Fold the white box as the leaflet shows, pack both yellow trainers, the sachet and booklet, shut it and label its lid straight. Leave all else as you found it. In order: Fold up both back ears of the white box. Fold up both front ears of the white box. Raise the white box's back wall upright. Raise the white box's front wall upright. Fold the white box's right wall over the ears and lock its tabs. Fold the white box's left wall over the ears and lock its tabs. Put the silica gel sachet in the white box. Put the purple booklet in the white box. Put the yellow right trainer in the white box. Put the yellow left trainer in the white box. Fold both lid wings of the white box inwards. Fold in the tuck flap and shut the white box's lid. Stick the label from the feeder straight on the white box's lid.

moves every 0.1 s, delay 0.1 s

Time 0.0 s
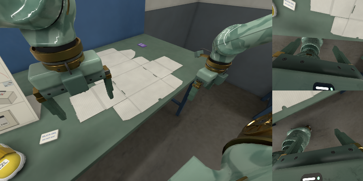C546 R565587328500600501585499553110e602490282 L465560290500600499585500553110e408501247 E467546

hold
E509501
E532505
E565511
E598516
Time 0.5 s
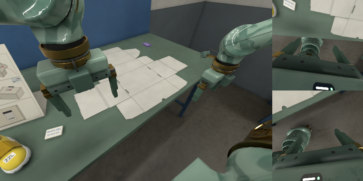C546 R572587322500600501589499546110e606489274 L470560293500600499588500547110e410501253 E472546

E623520
E635522
E635522
E621520
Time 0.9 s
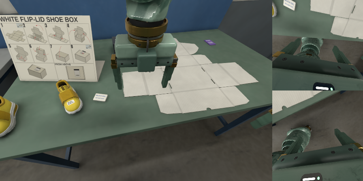C551 R609585273501600500600499496110e615487215 L506558298500600499600500497110e434499293 E501551

E594516
E558510
hold
hold
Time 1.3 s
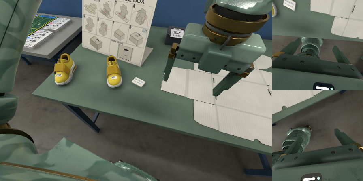C555 R617584227501600500591499458110e600486171 L531556290499600500591500459110e463498313 E524555

hold
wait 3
R500499500 L500499500
R499495499e499496499 L499495499e499491495
R499487499e499489498 L499487498e497478489
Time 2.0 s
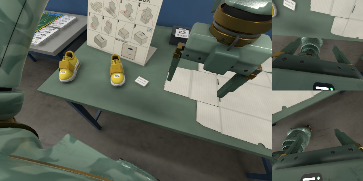C555 R617584225501600500590499457110e599486169 L532556289499600500590500457110e465497314 E525555

R499479498501500499500e499482496 L499479498501500499500e496471486
R499474498e499479495 L499474498e496469486
R500475499e500480496 L499474499e497472487
R500478500e501482498 L500477500e498476489
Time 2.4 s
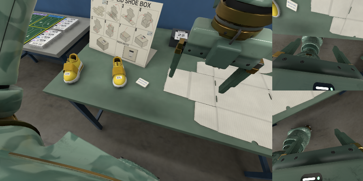C555 R619582228501600501590499457110e600486171 L534555292500600500590500457110e464493312 E525555

R500481500e503483499 L500481500e499479492
R500480500e503483499 L499481500e499480492
R500480500e503483499 L500481500e499480493
R500484500e505485500 L500484500e500482494
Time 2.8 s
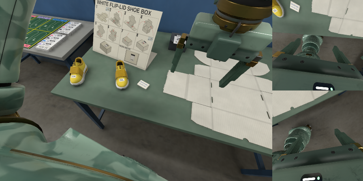C555 R620582231501600501590499457110e602486173 L535555295500600500590500457110e465491311 E525555

R500491501499500501500e507490502 L500491501499500501500e501488497
R500498501 L500498502e501496499
R500500500500500500500 L500501501500500500500
R500499500 L500500500
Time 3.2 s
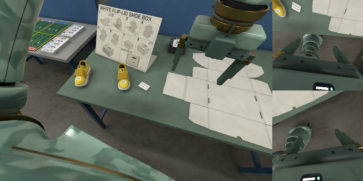C555 R622585235500600500590500457110e606490177 L537557299499600499590501457110e467494313 E525555

hold
hold
L486507510500500499492
L471516521500500499484
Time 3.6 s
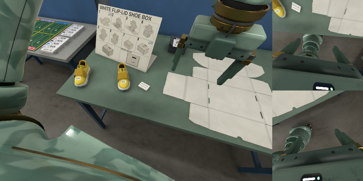C555 R622584235501600500590499457110e606489177 L537557299499600500590500457110e467493313 E525555

L464520525499500499500
L465519524499500499491
L467519523500500499500
L467520524500500499492
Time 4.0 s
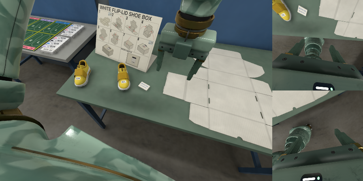C555 R622584235501600500590500457110e606489176 L523565309501600498590498457085e452499320 E525555

L466520524
L465519524500500499492
L466519524
L467519524500500500492
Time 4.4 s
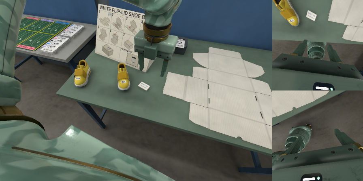C555 R622584235501600500590500457110e606489176 L510573318503600498590497457069e436507325 E525555

L467520524500500499500
L466520524500500499491
L466519523500500499500
L466519524500500499492
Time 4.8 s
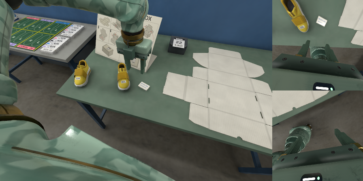C555 R622584235501600500590500457110e606489176 L494583330505600498590494457052e420516326 E525555

L467519524
L469518522500500500500
L480511513
L493503504
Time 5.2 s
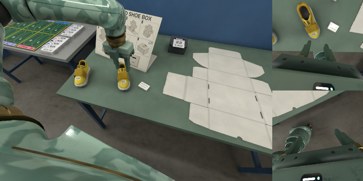C555 R622584235501600500590500457110e606489177 L480592341506600497590493457044e407524323 E525555

hold
hold
hold
L500500500
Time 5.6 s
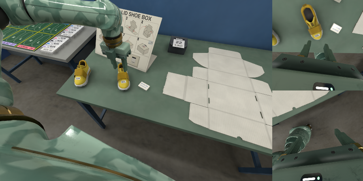C555 R622584235501600500590500457110e605489177 L478593342506600497590493457044e406525323 E525555

hold
R500501499501502501500
R500503499502504502500e504508492
R499505499503506503500e507516486
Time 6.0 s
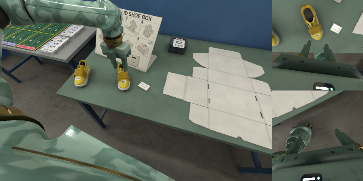C555 R622585234500600501589501455110e606489176 L478593342506600497590493457044e406525323 E525555

R499508500504508505500e509523483
R497511502505509507500e511529481
R494514505506510509500e512535481
R490518509506510511500e514543484
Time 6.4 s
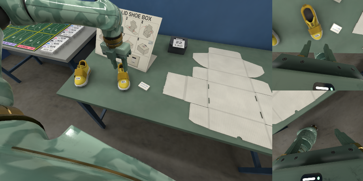C555 R621589235491599508582512444110e609499169 L478593342506600497590493457044e406525323 E525555

R485520516506510512500e516550490
R481520523505508512500e517552498
R475520530503505513500e519554510
R470518537502502513500e519554520
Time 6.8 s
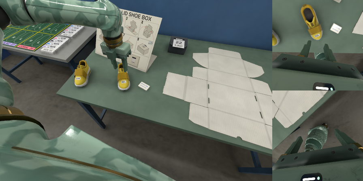C555 R614599243475595519570531436110e616520165 L478593342506600497590493457044e406525323 E525555

R466514542501499511500
R463509545500496508500e516543542
R461504545499493505500e513532549
R461498545499491501500e510521557
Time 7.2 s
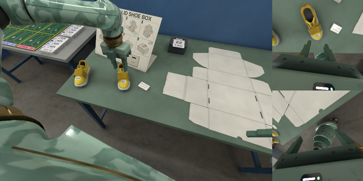C555 R599604262460590518566542438110e624542178 L478593342506600497590493457044e406525323 E525555

R462494543498491497500e506511561
R467491539497491494500e502501561
R471489534498491491500e498492559
R476488529498491488500e495485554
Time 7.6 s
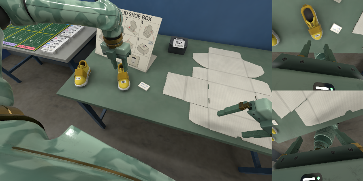C555 R584602281463593508576535446110e627548204 L478593342506600497590493457044e406525323 E525555

R482487525499493487500e492481547
R487487521500494487500e490478540
R491488517500495487500e489477534
R494489513500497488500e490480526
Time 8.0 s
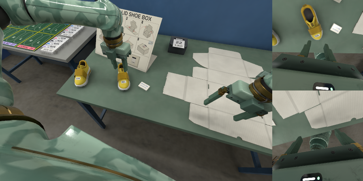C555 R576597291481598503587518454110e624540226 L478593342506600497590493457044e406525323 E525555

R496491510500498491500e491485520
R498494506501499494500e494489512
R499497503
R499498501500500499500
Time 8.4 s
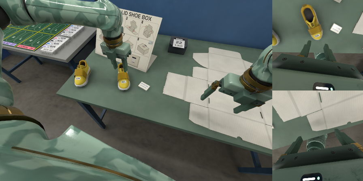C555 R575593295493600503590507457110e620532235 L478593342506600497590493457044e406525323 E525555

R500499500
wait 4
R499499499
hold
hold
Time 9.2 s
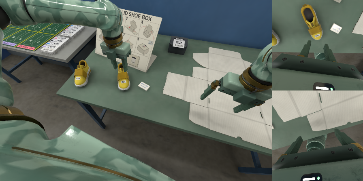C555 R575593295494600503590507456110e620532235 L478593342506600497590493457044e406525323 E525555

R500500499
B501497501
B503489502
B505480503
L503499499500500500500 B508471504
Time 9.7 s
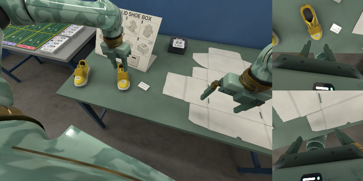C555 R575593295494600503590507456110e622532235 L478593342506600497590493457044e408525323 E525555

B510463505
B512456507
B514450508
B516445509
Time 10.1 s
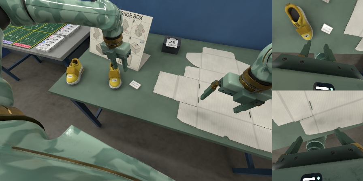C555 R575593295494600503590507456110e620532235 L478593342507600497590493457044e407525323 E525555

B517440510
B517436510
L500499499 B518434510
B519434510
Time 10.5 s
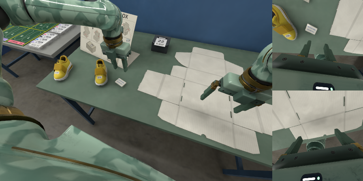C555 R575593295494600503590507456110e620532235 L478593342507600497590493457044e406525323 E525555

B518435510
B517437510
B517440510
B516444509
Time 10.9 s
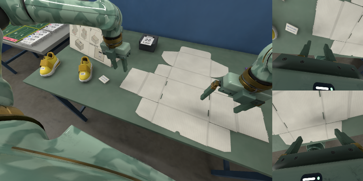C555 R575593295494600503590507456110e623532235 L478593342506600497590493457044e409525322 E525555

B514449508
B512456507
B510463506
B508470505
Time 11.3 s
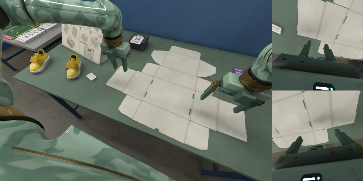C555 R575593295494600503590507456110e620532235 L478593342506600497590493457044e406525323 E525555

B506479503
B503488501
hold
hold
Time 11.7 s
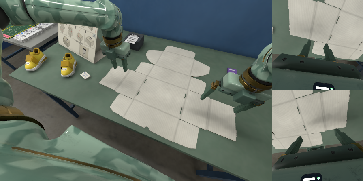C555 R575593295494600503590507456110e620532235 L478593342506600497590493457044e406525323 E525555

hold
hold
hold
hold
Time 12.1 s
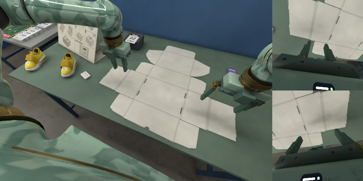C555 R575593295494600503590507456110e620532235 L478593342506600497590493457044e406525323 E525555

hold
R507508516500500500483 L509508515
R514517532500500500465 L519517531
R517521539 L522522539
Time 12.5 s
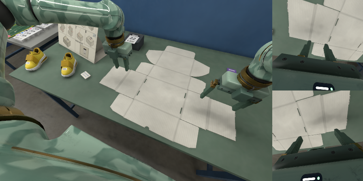C555 R577596300494600503590507456093e620533237 L481595347506600497590493457044e409526325 E525555

R517520539501501500480 L521521538500501500500
R516519537 L521519536
R516520535501500500486 L521519535
R515522534 L519521533
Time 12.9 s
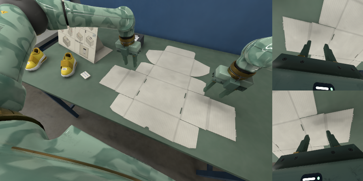C555 R584603314493600502589507455058e614539247 L489603361506600496590493456044e423531330 E525555

R514525533 L518524531501501500500
R512531528501501499500 L516531528
R510535523 L513536524
R506530515 L508532515
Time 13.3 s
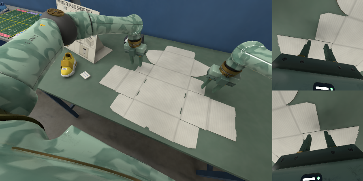C555 R590617329493600502589507455044e605548256 L498617375506600496589493455044e440541332 E525555

R503522507 L504524507
R501517502 L501518503
R500515500 L500516500
R500509500 L500509500
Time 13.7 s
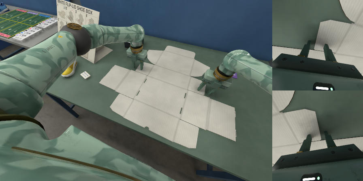C555 R592627332494600503589507455044e599554261 L499627379506600496589493455044e448549331 E525555

hold
hold
R500503500 L501502500
R499500501 L502500500
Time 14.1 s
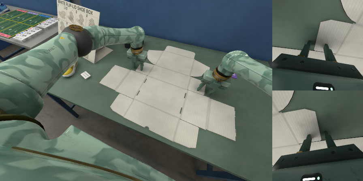C555 R592627333495600503589506455044e598555261 L500628379506600497589494455044e449550331 E525555

R495499502 L506500497
R492499504 L510500495
R491500504 L511500494
R493500503 L509500495e505497500
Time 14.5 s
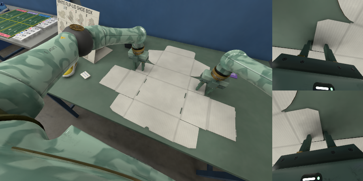C555 R590627333494600503589506455044e597555261 L502627377505600497589494455045e450550330 E525555

R495500502 L505500497
hold
L504500498
hold
hold
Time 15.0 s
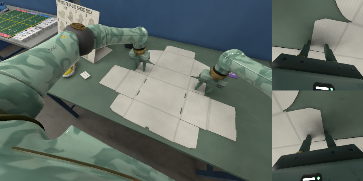C555 R589627334495600503589506455045e596555262 L503627377505600497589495455046e451549331 E525555

R496497501 L503497498
R497493501 L502494498
R496487501 L503488498
R495483502 L504483497
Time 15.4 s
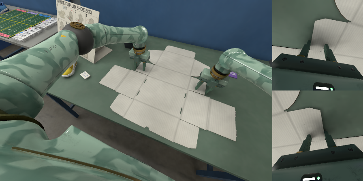C555 R589625334495600503589506455045e597554262 L503626377505600497589494455045e450548330 E525555

R492480503 L507479496
R490478504 L509477495
R486476505 L513476493
R486479505501499502500 L513479492499500498500
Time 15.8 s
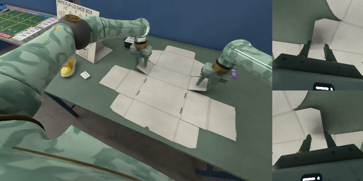C555 R587618335495600503589506455045e597550262 L504618376505600498589494455045e449544331 E525555

R497486500503499507500e509494494 L502486498496500492500
R511496494506500512460e522502481 L488496505494500488460
R523504489506500512460 L477504511494500488460
R525511487505500511476 L475511512495500490460
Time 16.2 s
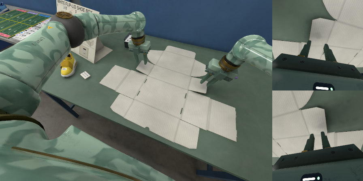C555 R588612334484598509588518456008e601548259 L504613376516598492588482456044e445542332 E525555

R525514487504500509500 L474514513496500491500
R524516488504500508500 L475516512496500492467
R515523492503500506500 L485523507497500494500
R505528497501500503500 L496528502499500497500
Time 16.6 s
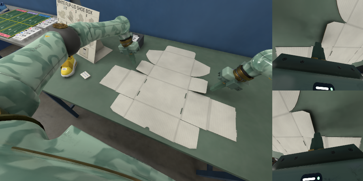C555 R599619329471595515585532458000e609554250 L493620382529594485584467458000e439550331 E525555

R496520502 L503520498
R492506504501500501500 L507506496500500499500
R488499504502500503500 L510499494499500497500
R487498505503500506500 L513498493497500494500
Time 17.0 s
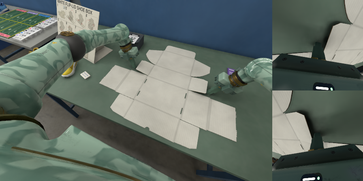C555 R597626330468594516584535458000e607559251 L495627381532593484583464458000e441555330 E525555

R487496506505500509500 L514496493496500491500
R488493506505500510500 L513493493495500490500
R484487507505500509500 L516488491495500491500
R480484508504500508500 L519484490496501492500
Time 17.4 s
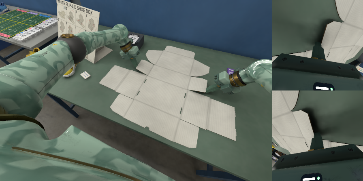C555 R593624332458588522579547460000e607561250 L498624379542588479579453461000e442557330 E525555

R481481508 L519481491
R484476507500499501500 L516476492500500499500
R478477509498499496500e495482513 L520477488502500504500
R472483512496500491500 L526483486504500508500
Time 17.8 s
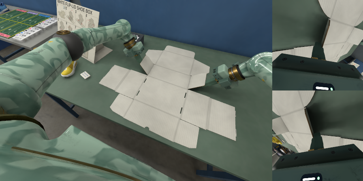C555 R586616335453585524576553462000e606559251 L506617375547585476576448461000e440554330 E525555

R467493516494500488500 L532493483506500512500
R465503517493500486500 L535503482507499514500
R468513515493500485500 L532512484507500514500
R473520513494500486500 L527519486507500513500
